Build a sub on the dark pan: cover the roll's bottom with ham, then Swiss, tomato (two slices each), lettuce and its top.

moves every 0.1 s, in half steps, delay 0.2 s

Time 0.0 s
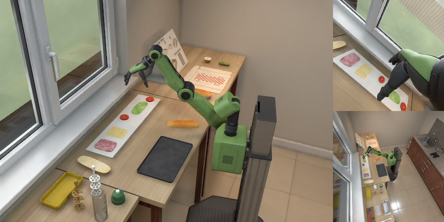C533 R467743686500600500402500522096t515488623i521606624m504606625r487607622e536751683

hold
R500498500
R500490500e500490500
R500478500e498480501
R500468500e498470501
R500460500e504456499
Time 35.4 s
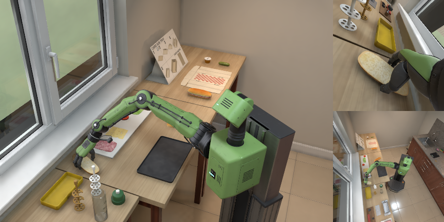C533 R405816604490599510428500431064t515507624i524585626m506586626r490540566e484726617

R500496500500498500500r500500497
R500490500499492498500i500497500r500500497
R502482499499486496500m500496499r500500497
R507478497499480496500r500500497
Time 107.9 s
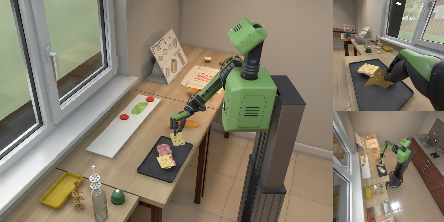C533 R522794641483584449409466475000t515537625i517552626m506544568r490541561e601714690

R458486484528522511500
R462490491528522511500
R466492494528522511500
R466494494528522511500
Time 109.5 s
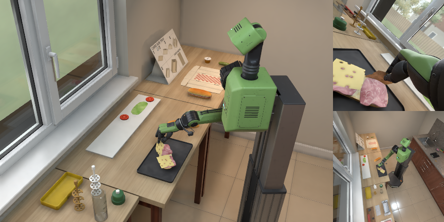C533 R501800631464593506407465493000t515537625i517552626m506544568r490541561e613756650

R541524506490496502500
R527514505492496501500
hold
hold
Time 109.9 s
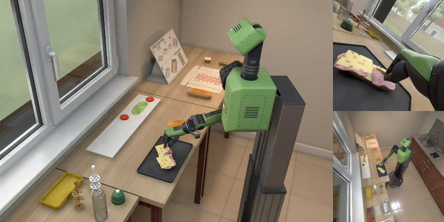C533 R511808632463593497408463493000t515537625i517552626m506544568r490541561e619751653

hold
hold
hold
R503496501t500507498i501493498
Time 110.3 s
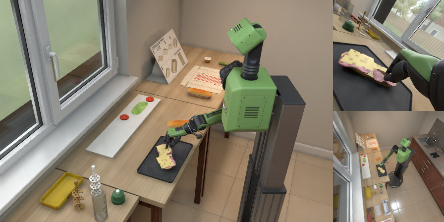C533 R512809632462593495408462493000t515537625i517552626m506544568r490541561e620750654

R504492500497500499500t500503498i500499499m500500502r500500502
R511490502496498500500t500496499i499507500m500500505r500499504
R520492503491496499500t500494499i498513500m500500506r500499505
R527490505487494499500t500494499i498513499
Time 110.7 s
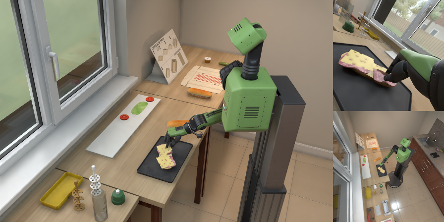C533 R512808632463593494408462493000t515536625i517551626m506544569r490541561e620750655

R526484507482492498500t500496500i499507500
R522472507476490498500
R513464506469488497500
R504466505467488497500
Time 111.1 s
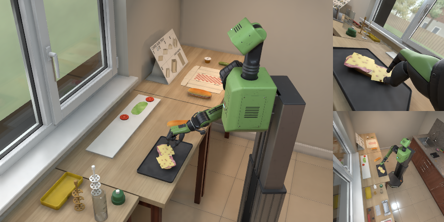C533 R517806633464592485408462493008t515530624i515563625m506544575r490540566e621742663

R500470506470488499500
R500472504471488498500
R499470503473486497500
R501472502486480503500
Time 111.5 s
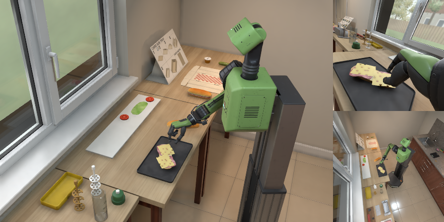C533 R519799633467587462408462493009t515530624i515564626m506544575r490540566e616730677

R501472502497472510500
R500472500505468513500
R498470501506468515500
R497468499506468517500
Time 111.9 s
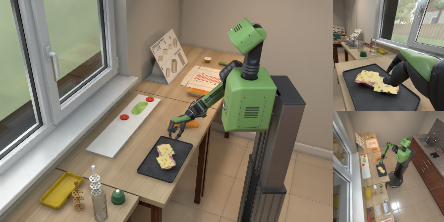C533 R519792633472581448410459484009t515530624i515564626m506544575r490540566e608722684

R498468501504468518500
R500466500504468518500
R500464500504466516500
R500462500504466516500
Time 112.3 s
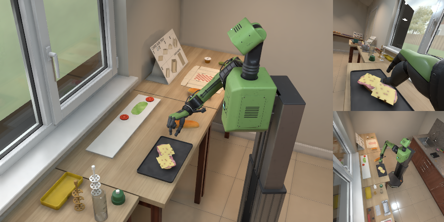C533 R519786633476580446421451463009t515530624i515564626m506544575r490540566e600715690

R498462501502466516500
R498458501501466515500
R498454501500466513500
R498450501499464509500
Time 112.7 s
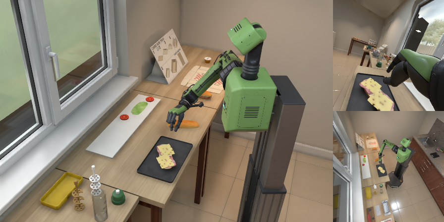C533 R519778633480579442439444444009t515530624i515564626m506544575r490540566e591707694

R498446501498466505500
R497448499493474498500
R497452499486486490500
R501466497481500484500
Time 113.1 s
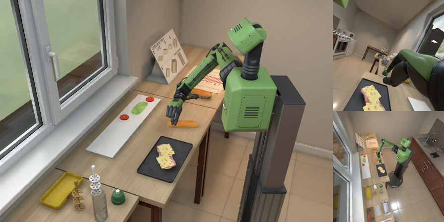C533 R519768633490578438459440432009t515530624i515564626m506544575r490540566e580697696

R501480497478510481500
R500484496482508481500
R499480496489502487500
R497486497495498493500
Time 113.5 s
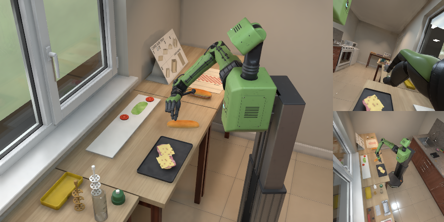C533 R519761632499570429455436438009t515530624i515564626m506544575r490540566e580697696

hold
hold
hold
hold
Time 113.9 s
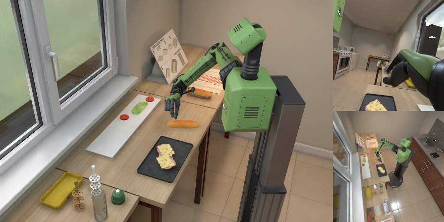C533 R519758632503566425451436441009t515530624i515564626m506544575r490540566e580698696

B500500504
B500500512
B500500522
R499498498 B500500532
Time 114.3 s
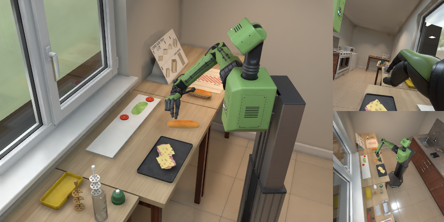C533 R519758632502566425451436441009t515530624i515564626m506544575r490540566e580698696

B500500540
B500500548
B500500555
B500500563
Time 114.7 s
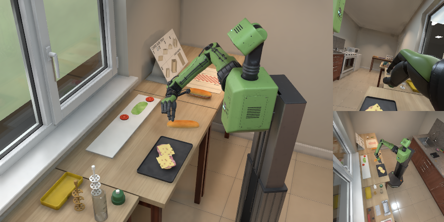C533 R514758625509566426456436437009t515530624i515564626m506544575r490540566e570698693

R499500498 B500500569
B500500574
B500500578
R501498497 B500500582
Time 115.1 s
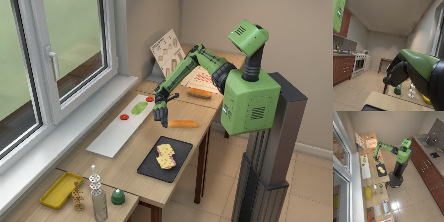C533 R505758608522566428468436431009t515530624i515564626m506544575r490540566e548698686

B500500584
B500500586
B500500587
B500500587
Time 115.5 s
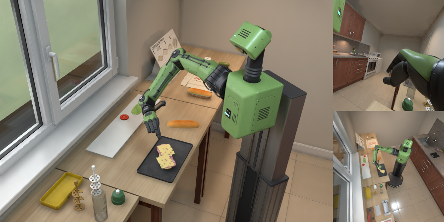C533 R500758588536566434482436426009t515530624i515564626m506544575r490540566e523698670

B500500584
B500500581
B500500579
B500500574
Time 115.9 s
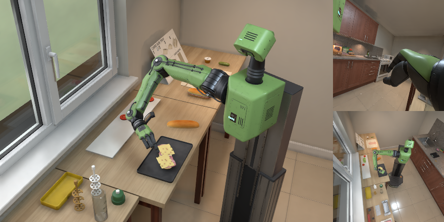C533 R498758562551566445501436423009t515530624i515564626m506544575r490540566e501698648

B500500568
B500500561
R501500502 B500500555
B500500548
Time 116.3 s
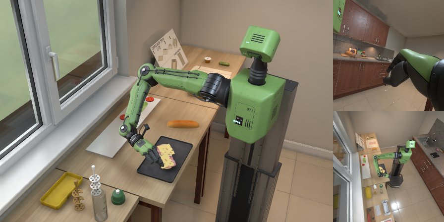C533 R503758537563566459520436426009t515530624i515564626m506544575r490540566e486698624

B500500539
B500500530
B500500521
B500500512
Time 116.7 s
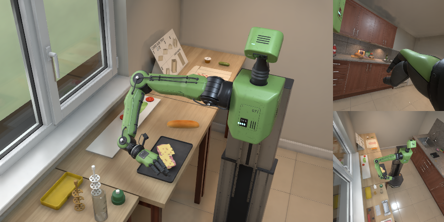C533 R508758525568566468529436429009t515530624i515564626m506544575r490540566e480698607

R499500503 B499500504
B493500500
B485500499
B475500499
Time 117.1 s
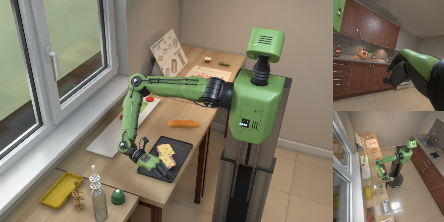C533 R511758520569566471533436431009t515530624i515564626m506544575r490540566e478698602

B467500500
R504498505 B458500500
B451500500
B444500500
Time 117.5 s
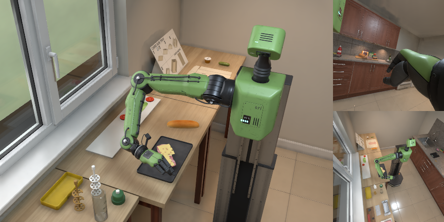C533 R514758528569566471533436431009t515530624i515564626m506544575r490540566e482698611

B440500501
B434500501
B431500501
B427500501
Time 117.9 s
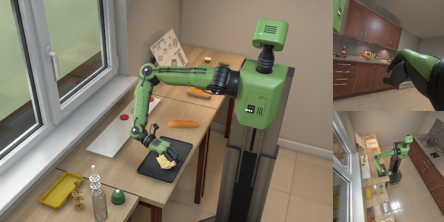C533 R523758549569566471533436431009t515530624i515564626m506544575r490540566e490698631

B427500501
B426500500
B426500500
B428500501
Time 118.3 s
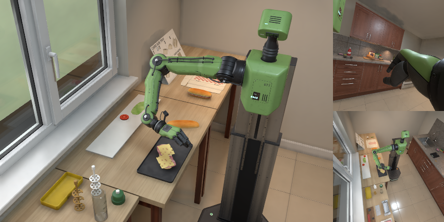C533 R534758576569566471533436431009t515530624i515564626m506544575r490540566e502698658

B432500501
B436500501
B440500500
B447500500
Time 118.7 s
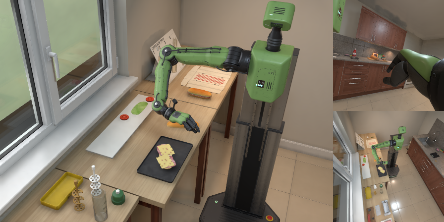C533 R545758600569566471533436431009t515530624i515564626m506544575r490540566e513698686

B454500500
B461500501
B469500501
B477500500
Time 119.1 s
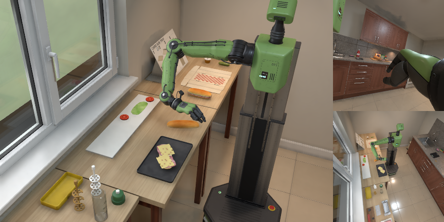C533 R555758625569566471533436431009t515530624i515564626m506544575r490540566e522698707

B487500500
B495500497
B500500486
B500500467
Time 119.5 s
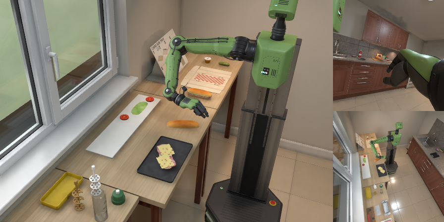C533 R559758634569566471533436431009t515530624i515564626m506544575r490540566e525698716

B500500450
R500500506 B500500441
R500500506 B500500443
B500500453
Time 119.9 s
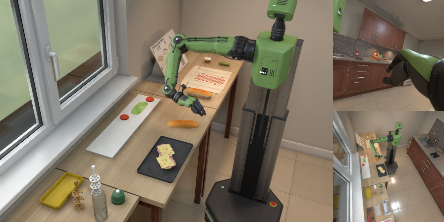C533 R556758638568566468529436429009t515530624i515564626m506544575r490540566e528698726

B500500471
hold
R500498496
R501498497
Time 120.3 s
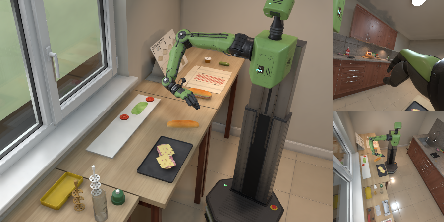C533 R550758654562566458518436426009t515530624i515564626m506544575r490540566e535698742

hold
hold
hold
Rt500497501i500505501m500500503
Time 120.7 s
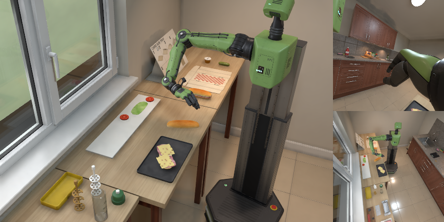C533 R550758654562566457518436425009t515530624i515564626m506544575r490540566e535698742

Rt500485502i501518502m499502518
Rt500470501i503530501m498521540
Rt500464498i505531499m497552545
Rt500473496i507523496m501554530
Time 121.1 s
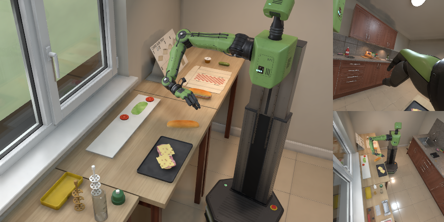C533 R550758654562566457518436425024t515521626i516576628m506544587r490540566e535698742

Ri506513497m502537509
Rm502518500
hold
hold
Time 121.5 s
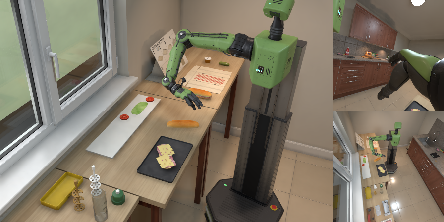C533 R550758654562566457518436425096t515489623i523605624m506600626r490540566e535698742

B506500500
B520500500
B533500500
B538500500
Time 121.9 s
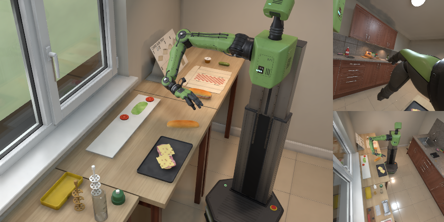C533 R549758654561566457518436426096t515488623i524606624m506606626r490540566e535698741

B531500500
B517500499
B504500489
B498500472
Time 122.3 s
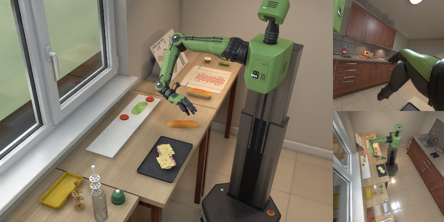C533 R540759640562566458517436425096t515488623i524606624m506606626r490540566e527698730

B499500456
R497502499 B500500454
B500500465
B500500484
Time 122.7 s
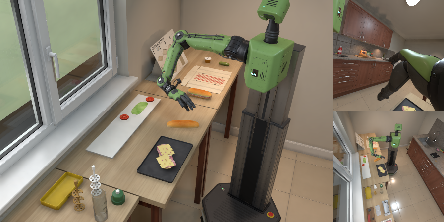C533 R540758651558566452511436424096t515488623i524606624m506606626r490540566e531698737

R504498499
hold
hold
hold
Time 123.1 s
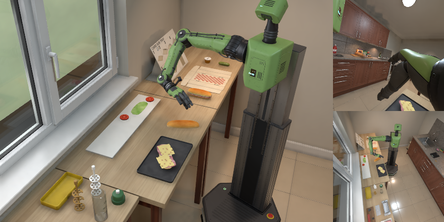C533 R538758655555566450508436424096t515488623i524606624m506606626r490540566e535698744

hold
hold
hold
hold
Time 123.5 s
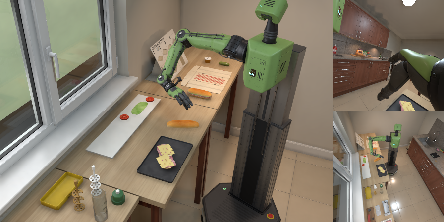C533 R538758655555566450508436424096t515488623i524606624m506606626r490540566e535698744

hold
hold
R481508518507498502500t500508502i500497501m500497500
R461518538514496503500t500511502i500488501m500489500
R444526555518498504500m500489500
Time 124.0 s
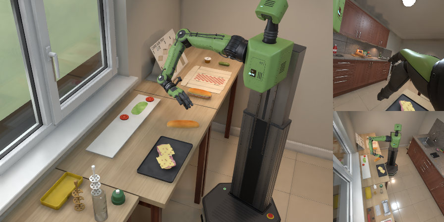C533 R538758655555566450508436424096t515488623i524606624m506606626r490540566e535698744

R435530565522500502500t500506500i500489500m500489500
R429530572524504502500t500504500i500496500m500496500
R428528576524510502500t500504500i500496500m500496500
R431528579520516501500t500503500i500499500m500499500
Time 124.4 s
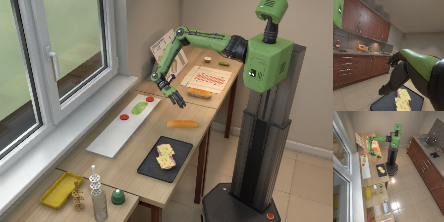C533 R530762664555572457510444418081t515499625i524594625m506596626r490540566e532693741

R434528585517522500500t501513500i500494500m500494499r500500498
R437528588513526500500t500503500i500498500m500498500r499500500
R443528592511530500500t500511500i500494500m500493499r500500498
R446528595509534501500t500495500i500503500m500501500r500500501
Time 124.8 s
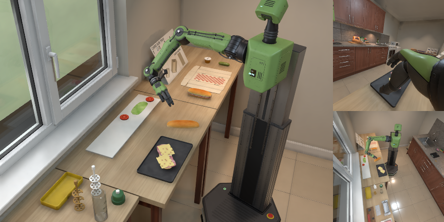C533 R515768680551578464503457410072t515503624i524590626m506591626r490540566e532693741

R450526594507536502500i500503500
R454526594506538504500
R456526593507538506500
R457526591507538508500
